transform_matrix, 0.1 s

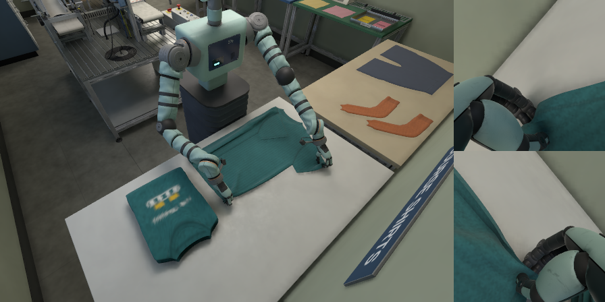R 530 -350 12, -1 0 -100, 100 0 -1, 4, tips 14 37 99, 18 51 102, 3 57 103. L 683 146 14, 9 0 -100, -100 0 -9, 18, tips 13 -26 104, 18 -56 105, 4 -58 104. Base. Camera 884 -634 928, -48 39 -78, 63 78 0
right matrix: -0.003 1.000 -0.006 0.530 1.000 0.003 0.000 -0.350 0.000 -0.006 -1.000 0.012; gripper: 0.004; thumb: 0.014 0.037 0.099; index: 0.018 0.051 0.102; middle: 0.003 0.057 0.103
left matrix: -0.003 -0.996 0.092 0.683 -1.000 0.004 0.001 0.146 -0.001 -0.092 -0.996 0.014; gripper: 0.018; thumb: 0.013 -0.026 0.104; index: 0.018 -0.056 0.105; middle: 0.004 -0.058 0.104
base: 0.000 0.000 0.000

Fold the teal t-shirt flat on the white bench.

right matrix: -0.003 1.000 -0.005 0.530 1.000 0.003 -0.001 -0.350 0.000 -0.005 -1.000 0.013; gripper: 0.000; thumb: 0.014 0.038 0.100; index: 0.018 0.048 0.102; middle: 0.003 0.054 0.103
left matrix: -0.003 -0.996 0.091 0.683 -1.000 0.004 0.001 0.147 -0.001 -0.091 -0.996 0.013; gripper: 0.022; thumb: 0.013 -0.022 0.104; index: 0.018 -0.056 0.106; middle: 0.004 -0.057 0.105
